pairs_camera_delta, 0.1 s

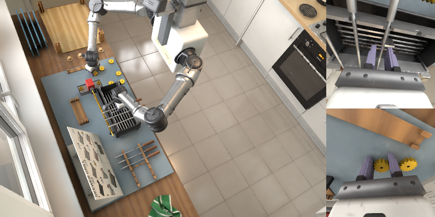R -502 -264 1891, -15 46 87, 53 -71 47, 38. L -276 -11 1656, -15 46 87, -46 -82 35, 24. Base. Camera 2454, 16 -46 -87

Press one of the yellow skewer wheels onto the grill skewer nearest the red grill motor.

R: position x=+11 y=-12 z=-18 rotation rx=+0.0 ry=+0.0 rz=+0.1 grip=-10 | L: position x=+5 y=-5 z=-22 rotation rx=+0.0 ry=-0.2 rz=+0.0 | base forward=+0 left=+0 turn_left=+0.0
